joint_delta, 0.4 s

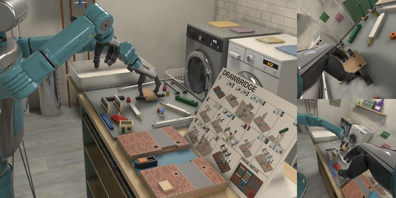R joints 139 57 -91 77 133 -90 -6, 506 -276 294, -26 27 -93, 71 70 1, 38, tips 15 20 124, 21 74 126, 4 73 125. L joints 109 8 -95 57 64 -70 64, 723 65 36, 0 0 -100, -99 -16 0, 51, tips 15 -13 124, 22 -79 126, 4 -79 125. Torso joints 177. Base. Camera 463 -1486 673, 15 91 -39, 99 -16 1

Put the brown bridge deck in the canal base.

Rt500499500i500501500m500500500 L506499505498504493495485t501481497i499513498m500507499
